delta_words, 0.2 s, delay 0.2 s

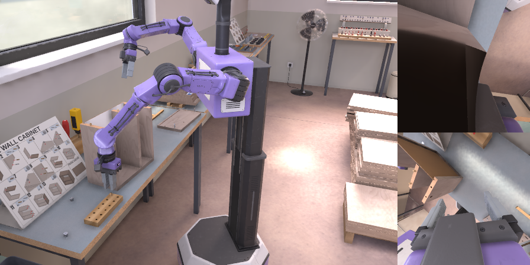R -359 491 1747, -11 91 -40, -44 32 84, 94. L -348 793 1195, 0 100 0, 95 0 -32, 19. Base. Camera 1663, 0 42 91, 100 -1 0

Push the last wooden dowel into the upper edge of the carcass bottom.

R right 0 L down 6 tipaway 0 B500500500
